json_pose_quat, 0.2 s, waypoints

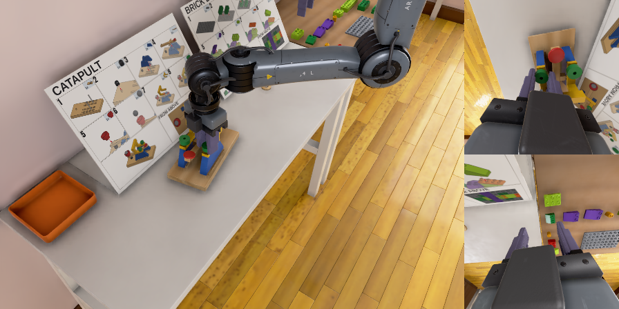R 379 -282 138, 0 0 -100, 0 -100 0, 60. L 343 428 102, 0 0 -100, 97 -24 0, 27. Base. Camera -33 975 782, 33 -59 -73, -87 -49 1
{"right": {"position": [0.379, -0.282, 0.138], "rotation": [0.000, 1.000, 0.000, 0.000], "gripper": 0.060}, "left": {"position": [0.343, 0.428, 0.102], "rotation": [0.000, -0.788, -0.616, 0.000], "gripper": 0.027}, "base": [0.000, 0.000, 0.000]}

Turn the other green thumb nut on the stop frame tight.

{"right": {"position": [0.380, -0.282, 0.138]}, "left": {"position": [0.343, 0.428, 0.101], "rotation": [0.000, -0.917, -0.399, 0.000], "gripper": 0.021}}
